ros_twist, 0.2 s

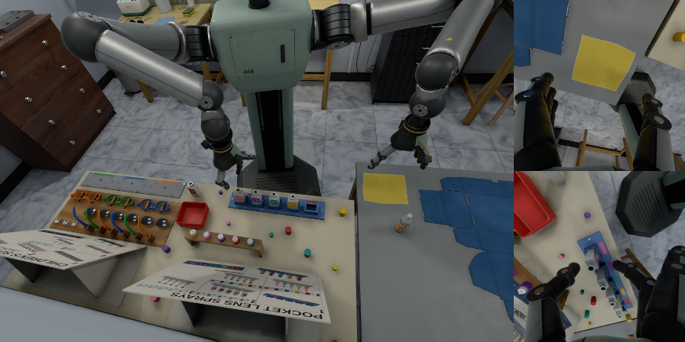R 425 -132 886, 0 0 -100, -85 53 0, 49, tips 0 -39 145, 23 100 132, 0 28 147, -23 101 131. L 418 393 889, -1 0 -100, 5 -100 0, 126, tips 0 76 145, 23 -74 147, 0 -74 147, -23 -74 147. Base. Camera 916 24 1557, -60 -9 -79, 1 99 -12

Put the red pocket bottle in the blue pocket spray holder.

right_twist: {linear: {x: -0.017, y: -0.119, z: -0.009}, angular: {x: 0.02, y: 0.01, z: 0.27}}
right_gripper: {position: 0.038}
right_thumb: {thumb_x: 0.000, thumb_y: 0.034, thumb_z: 0.000}
right_index: {index_x: 0.000, index_y: 0.000, index_z: 0.000}
right_middle: {middle_x: 0.000, middle_y: 0.000, middle_z: 0.000}
right_ring: {ring_x: 0.000, ring_y: 0.000, ring_z: 0.000}
left_twist: {linear: {x: 0.000, y: 0.000, z: 0.000}, angular: {x: 0.00, y: 0.00, z: 0.00}}
left_gripper: {position: 0.126}
left_thumb: {thumb_x: 0.000, thumb_y: 0.000, thumb_z: 0.000}
left_index: {index_x: 0.000, index_y: 0.000, index_z: 0.000}
left_middle: {middle_x: 0.000, middle_y: 0.000, middle_z: 0.000}
left_ring: {ring_x: 0.000, ring_y: 0.000, ring_z: 0.000}
cmd_vel: {linear: {x: 0.000, y: 0.000}, angular: {z: 0.00}}
